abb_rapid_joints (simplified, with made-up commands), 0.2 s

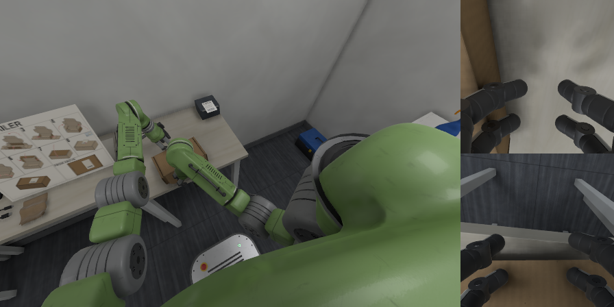R joints -28 -21 63 73 44 -132 -23, 461 -21 826, 20 1 -98, -13 99 -1, 56, tips 18 -36 146, 18 36 146, -18 36 146, -18 -36 146. L joints -11 41 27 30 158 109 -17, 681 19 841, 10 -25 -96, 99 11 7, 26, tips 19 26 146, 18 -17 145, -18 -24 147, -18 26 146. Torso joints 646. Base. Camera 95 -33 1481, 49 -26 -83, -46 -89 0
T_ROB_R: MoveAbsJ [-27.8,-20.7,63.2,72.6,43.6,-132.1,-23.2], v10, fine, tool0;
T_ROB_R: g_MoveTo 56.1;
T_ROB_R: Set_thumb [18.1,-36.2,146.3];
T_ROB_R: Set_index [18.4,35.9,146.3];
T_ROB_R: Set_middle [-18.4,35.5,146.0];
T_ROB_R: Set_ring [-18.4,-36.3,146.1];
T_ROB_L: MoveAbsJ [-11.3,40.9,27.4,29.8,158.4,108.7,-17.2], v10, fine, tool0;
T_ROB_L: g_MoveTo 26.3;
T_ROB_L: Set_thumb [18.6,25.6,146.4];
T_ROB_L: Set_index [18.4,-16.7,144.7];
T_ROB_L: Set_middle [-18.4,-23.6,146.7];
T_ROB_L: Set_ring [-18.4,25.7,146.2];
Set_torso [646.1];
Set_base [0.0,0.0,0.0];

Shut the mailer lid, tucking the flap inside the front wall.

T_ROB_R: MoveAbsJ [-27.5,-19.1,64.5,70.8,44.4,-133.5,-22.2], v80, fine, tool0;
T_ROB_R: g_MoveTo 56.4;
T_ROB_R: Set_thumb [18.1,-36.4,146.3];
T_ROB_R: Set_index [18.4,36.2,146.4];
T_ROB_R: Set_middle [-18.4,36.9,146.8];
T_ROB_R: Set_ring [-18.4,-35.7,146.4];
T_ROB_L: MoveAbsJ [-11.4,40.1,27.8,30.3,158.3,108.9,-16.7], v30, fine, tool0;
T_ROB_L: g_MoveTo 42.4;
T_ROB_L: Set_index [18.4,-33.7,147.7];
T_ROB_L: Set_middle [-18.4,-26.6,146.7];
T_ROB_L: Set_ring [-18.4,25.6,146.2];
Set_base [0.3,0.0,0.0];
